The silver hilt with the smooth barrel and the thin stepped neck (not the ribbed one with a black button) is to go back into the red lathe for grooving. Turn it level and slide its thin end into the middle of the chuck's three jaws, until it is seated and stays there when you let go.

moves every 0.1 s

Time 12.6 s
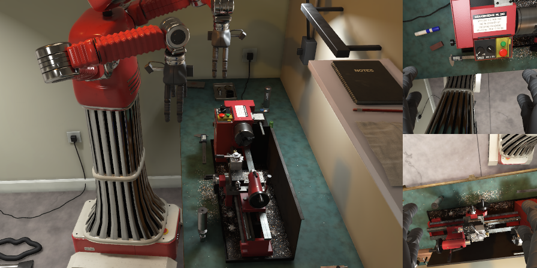C535 R483679545500600500507500600126t518426647i518574647m482574647r482426647e405633524 L520688634500600500493500400126t518574647i518426647m482426647r482574647e500641713

R499499500 L499499500
R500502498499498499500t500504500i500496500m500496500r500504500
R501507496498494498500t500507500i500493500m500493500r500507500
R502513492497490497500t500510500i500490500m500490500r500510500
R503518489495487496500t500510500i500490500m500490500r500510500
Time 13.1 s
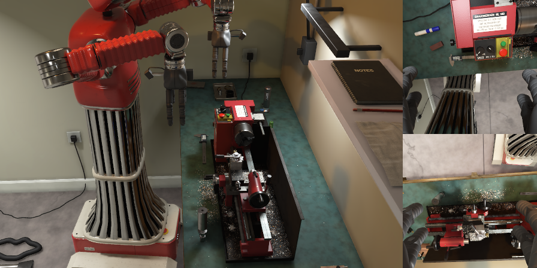C535 R484683542503600497497503600114t518435647i518565647m482565647r482435647e405636522 L520688634500600500493500400126t518574647i518426647m482426647r482574647e500641713

R504521487494484495500t500509500i500490500m500490500r500510500
R504521487495482495500t500507500i500489500m500489500r500511500
R503521487495482495500t500505500i500489500m500489500r500511500
R503521486495482494500t500505500i500489500m500489500r500511500
R503520486495482494500t500506500i500489500m500489500r500511500
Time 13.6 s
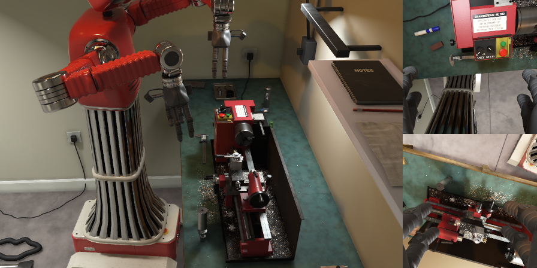C535 R487695535515598491466514593087t518446647i518549647m482549647r482451647e402651517 L520688634500600500493500400126t518574647i518426647m482426647r482574647e500641713

R502520487495482494500t500507500i500490500m500490500r500509500
R501519487495483494500t500508500i500496500m500496500r500504500
R501519487495483493500t500509500i500497500m500497500r500503500
R501520486495483493500t500498500i500498500m500498500r500502500
R500520487495484493500t500507499i500482497m500482497r500518497
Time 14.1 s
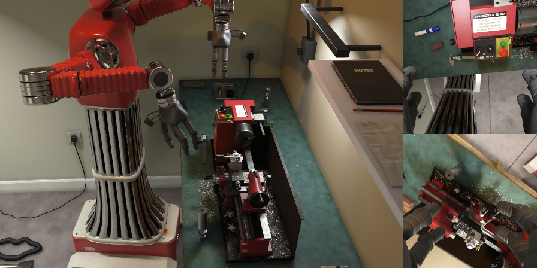C535 R488706528530595489441527576072t518454647i518541647m482541647r482458647e391648520 L520688634500600500493500400126t518574647i518426647m482426647r482574647e500641713

R500520488495484492500t500499500i500499500m500499500r500501500
R499520488495483492500t500504500r500498500
R499521488495483492500t500502500i500508501m500508501
R498522488495483492500
R498522489494484491500
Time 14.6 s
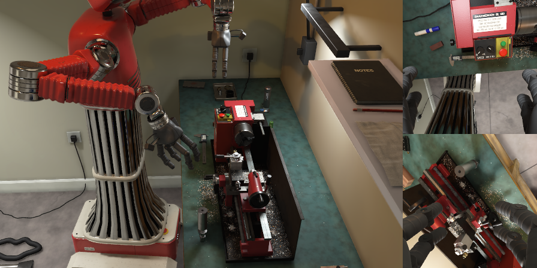C535 R489716522544589492427541555066t518458647i518540647m482540647r482460647e382646523 L520688634500600500493500400126t518574647i518426647m482426647r482574647e500641713

R497522489494484491500
R496523491494484491500
R495524490494485491500
R495525492494485491500
R494525492493485491500
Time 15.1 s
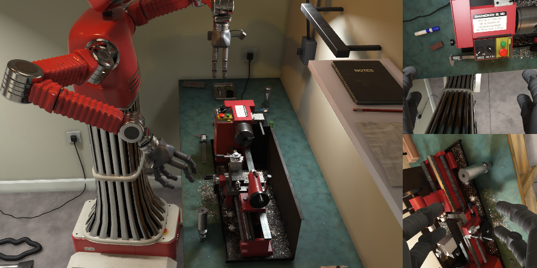C535 R487731517561579499424559525066t518459647i518540647m482540647r482459647e378648524 L520688634500600500493500400126t518574647i518426647m482426647r482574647e500641713

R494527493491485490500
R494527494491486490500
R493528494490487491500
R493527494488488491500
R494526495486489491500
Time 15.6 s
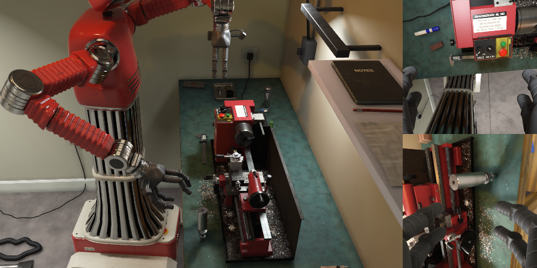C535 R485745514574567501433574495066t518459647i518541647m482541647r482459647e376655523 L520688634500600500493500400126t518574647i518426647m482426647r482574647e500641713

R496525497485491492500e509508494
R497522498484492492500e524494492
R498520497484494493500e527494491
R499517497483495494500
R500516497482496495500
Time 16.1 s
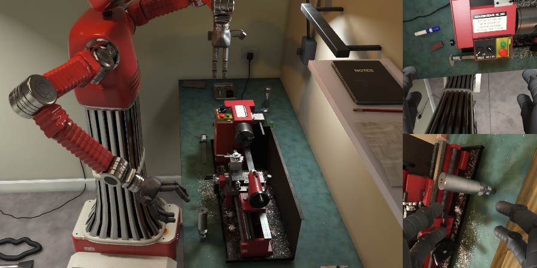C535 R484755512582557494444576468066t518459647i518541647m482541647r482459647e385657519 L520688634500600500493500400126t518574647i518426647m482426647r482574647e500641713

R501513497481497495500
R502511498481498495500
R502509499481498496500
R502508499480498496500
R502506499481498496500
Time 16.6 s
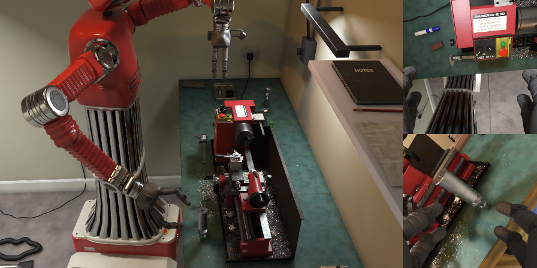C535 R485762511587545479452563439066t518459647i518541647m482541647r482459647e393663516 L520688634500600500493500400126t518574647i518426647m482426647r482574647e500641713

R503506500481499496500
R502505500481499496500
R502504500481499496500
R502503499481499496500
R502503500481499497500
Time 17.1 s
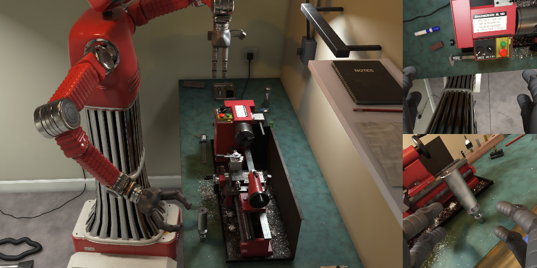C535 R487764510590529468458542420066t518459647i518541647m482541647r482459647e400672515 L520688634500600500493500400126t518574647i518426647m482426647r482574647e500641713

R501503500481499497500
R501502500481499496500
R500502500481499496500
R501501500481499497500
R501500500483499497500
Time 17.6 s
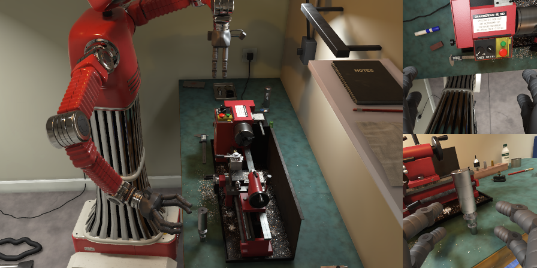C535 R488765510592514463461517410066t518459647i518541647m482541647r482459647e407681515 L520688634500600500493500400126t518574647i518426647m482426647r482574647e500641713

R500500500485499497500
R499500500488499498500
R500500500491499498500
hold
R499499500498500499500
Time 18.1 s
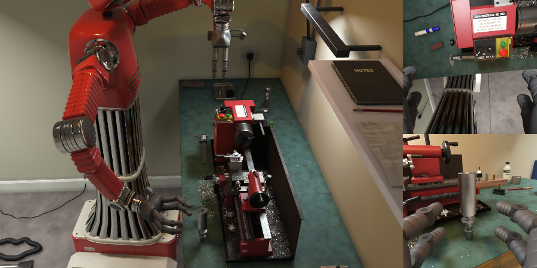C535 R488765510593503463463500407066t518459647i518541647m482541647r482459647e410686515 L520688634500600500493500400126t518574647i518426647m482426647r482574647e500641713

hold
hold
hold
hold
hold
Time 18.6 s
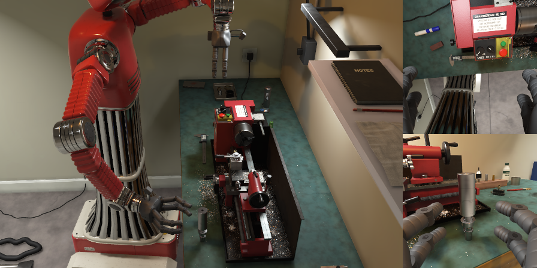C535 R488765510593502463463500407066t518459647i518541647m482541647r482459647e410686515 L520688634500600500493500400126t518574647i518426647m482426647r482574647e500641713

R500498500
hold
hold
R500499500
R507504498t500504500i500496500m500496500r500504500
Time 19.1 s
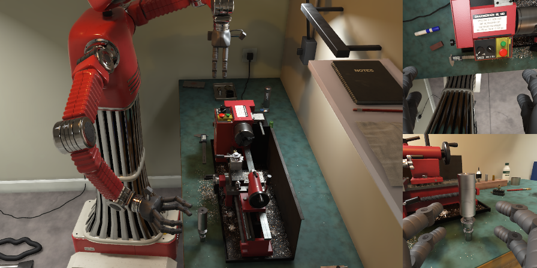C535 R488765510593502463463500407066t518459647i518541647m482541647r482459647e410686515 L520688634500600500493500400126t518574647i518426647m482426647r482574647e500641713

R516511496t500505500i500495500m500495500r500505500
R522515495t500505500r500505500
R524515494t500505500i500495500m500495500r500505500
R521511493500500501500t500505500i500495500m500495500r500505500
R517508494t500505500i500495500m500495500r500505500
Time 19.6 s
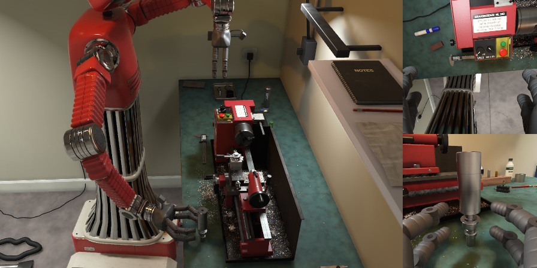C535 R499772506593503463463500407050t518467647i518533647m482533647r482467647e416694517 L520688634500600500493500400126t518574647i518426647m482426647r482574647e500641713

R513505495t500505500i500495500m500495500r500505500
R508503497t500505500i500495500m500495500r500505500e508504502
R504501499t500505500i500494500m500494500r500505500
Rt500505500i500494500m500494500r500505500
R500499499t500505500i500494500m500494500r500505500
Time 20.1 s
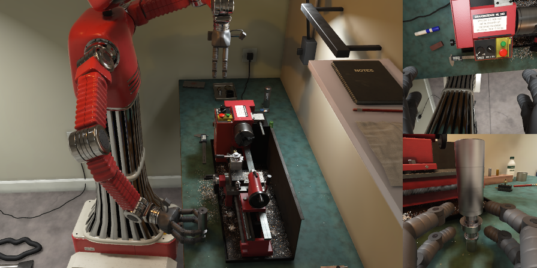C535 R502774506593503463463500407035t518474647i518526647m482526647r482474647e419696518 L520688634500600500493500400126t518574647i518426647m482426647r482574647e500641713

Rt500505500i500494500m500494500r500505500
Rt500505500i500494500m500494500r500505500
Rt500505500i500494500m500494500r500505500
Rt500501500i500499500m500494500r500505500
Rm500494500r500505500
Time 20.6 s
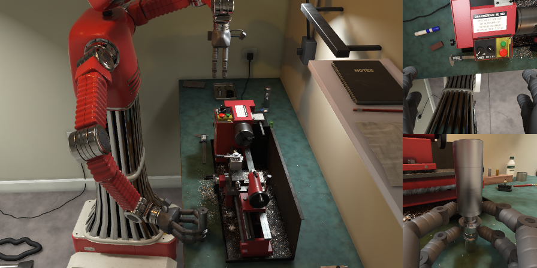C535 R503774505593503463463500407028t518478647i518522648m482517647r482481647e419696518 L520688634500600500493500400126t518574647i518426647m482426647r482574647e500641713

Rm500494500r500505500
Ri500499499m500494500r500505500
Rt500500499m500494499r500505500
Rt500503499i500496499m500497499r500502499
Rt500516494i500478492m500480490r500520491
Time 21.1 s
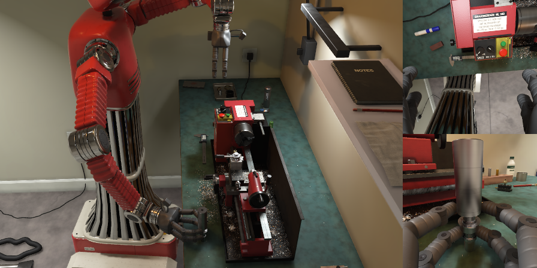C535 R503774505593503463463500407029t518477647i518522647m482514648r482484647e419696518 L520688634500600500493500400126t518574647i518426647m482426647r482574647e500641713

Rt500528488i500462481m500464478r500536479
R500498500t500535481i500454470m500455466r500545468
R500492501502502501500m500456467r500543469
R500483501503504502500m500456468r500542471
R502471500505506503500
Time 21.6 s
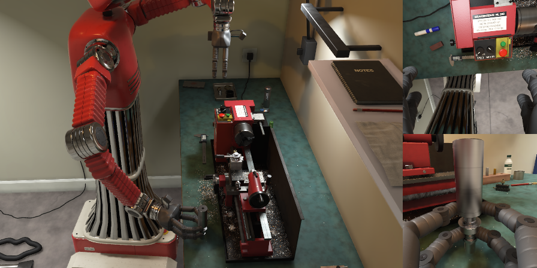C535 R503770505591506459459502409023t518480646i518520646m482512646r482487645e418693517 L520688634500600500493500400126t518574647i518426647m482426647r482574647e500641713

R504464501506508504500 L499498501
R507456502509510505500
R510451504511511504500
R515447505512511503500
R518449508513511502500
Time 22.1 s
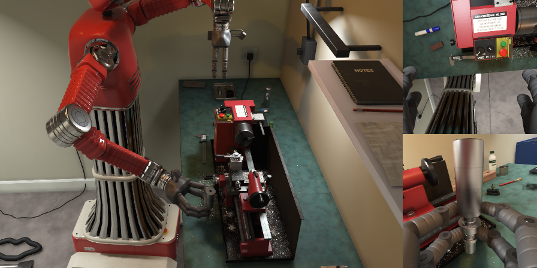C535 R507750506582520447444512418023t518480646i518520646m482512646r482487645e408678514 L520688634500600500493500400126t518574647i518426647m482426647r482574647e500641713

R521450510514511500500
R523452512515510499500
R523454515516508500500
R523456519516507500500
R524458524517507501500
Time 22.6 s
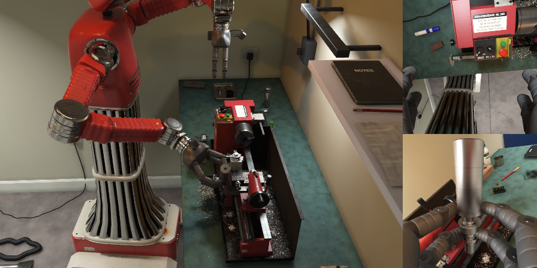C535 R520724514572539442430534437023t518480646i518520646m482512646r482487645e408674514 L520688634500600500493500400126t518574647i518426647m482426647r482574647e500641713

R525460528517506503500
R525466532517505505500
R527471536517504506500
R527479539516503507500e548505507
R529486541515502508500e554503512
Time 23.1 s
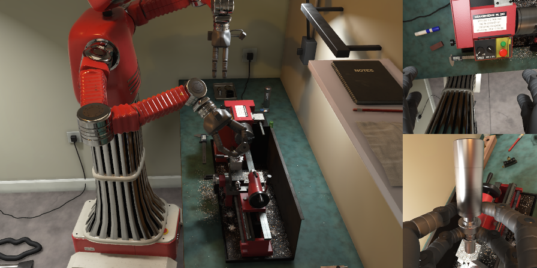C535 R534710533562562452422543455023t518480646i518520646m482512646r482487645e426677516 L521688634500600500493500400126t518574647i518426647m482426647r482574647e500641713

R530492542514502508500e554502515
R530499543514503509500e556505520
R527506542514503510500e551505522
R526512543514503510500
R520518539514503509500
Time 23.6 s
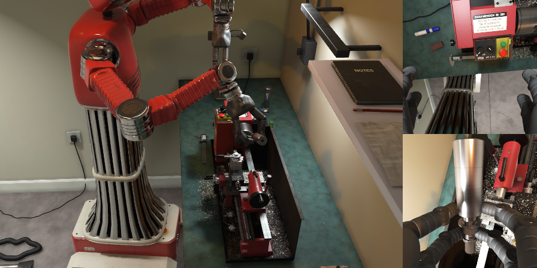C535 R549714555547582468413538470023t518480646i518520646m482512646r482487645e453679526 L521688634500600500493500400126t518574647i518426647m482426647r482574647e500641713

R514524537515503509500
R504531532515503509500
R496534526514503508500
R489534518513503506500
R486529512511502504500
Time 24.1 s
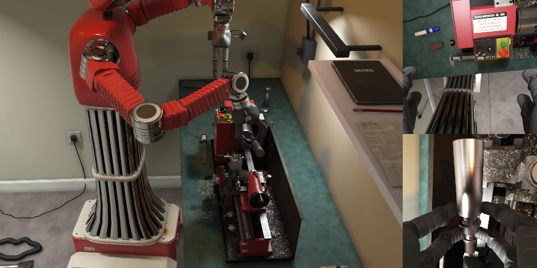C535 R550730569534593487407531483023t518480646i518520646m482512646r482487645e462686532 L521688634500600500493500400126t518574647i518426647m482426647r482574647e500641713

R486522507508502503500
R489515504505501502500
R493507501
R497501500501500500500
hold
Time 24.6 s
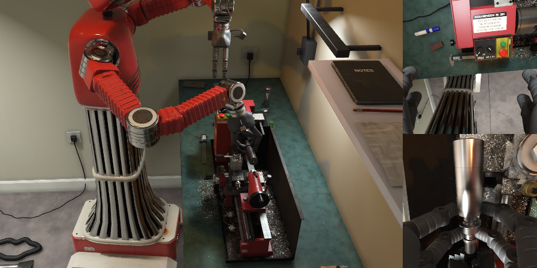C535 R545738571530595495405530487023t518480646i518520646m482512646r482487645e458689530 L521688634500600500493500400126t518574647i518426647m482426647r482574647e500641713

hold
hold
hold
R498497500
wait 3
R496500502501499501500
